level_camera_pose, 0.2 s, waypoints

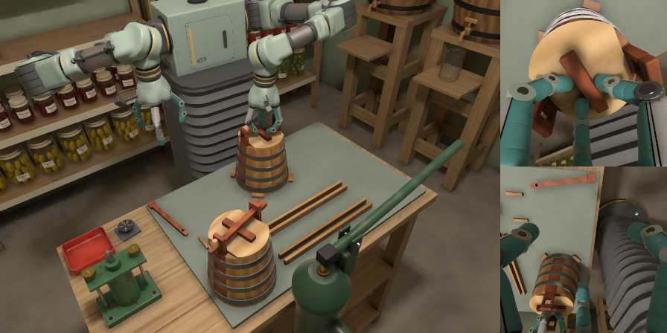R -264 568 845, 0 100 0, -16 0 99, 109, tips 0 -63 147, 54 31 147, -55 31 147. L 11 651 940, -6 100 -4, -81 -7 -59, 28, tips 0 23 146, 18 -12 145, -17 -13 145. Base. Camera 856, -3 65 76, 100 4 0
R434642461500600500484500599109t500500500i500500500m500500500 L503663485494600496419493441028t500500500i500500500m500500500 B500500500

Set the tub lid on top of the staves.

R434642461500600500484500599110 L503654485494600496419493441031t500501501i502500501m498500501
